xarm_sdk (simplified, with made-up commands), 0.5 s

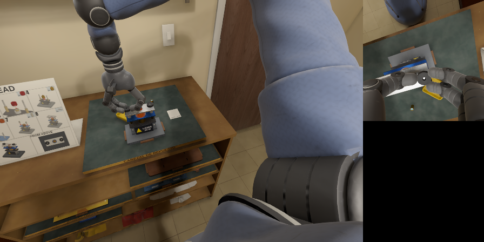R 652 -153 167, 0 0 -100, 60 80 0, 17, tips 0 -23 158, 15 18 160, -15 16 160. Base. Camera 124 -52 587, 58 -41 -70, -57 -82 0
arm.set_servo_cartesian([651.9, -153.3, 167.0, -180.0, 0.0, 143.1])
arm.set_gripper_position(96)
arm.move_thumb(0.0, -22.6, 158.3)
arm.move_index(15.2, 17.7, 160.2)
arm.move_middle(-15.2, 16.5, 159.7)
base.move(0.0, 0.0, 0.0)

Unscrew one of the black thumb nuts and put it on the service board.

arm.set_servo_cartesian([652.4, -152.2, 167.7, -179.9, -0.1, 196.8])
arm.set_gripper_position(2)
arm.move_thumb(0.0, -16.2, 155.3)
arm.move_index(15.2, 10.3, 157.6)
arm.move_middle(-15.2, 11.8, 157.6)
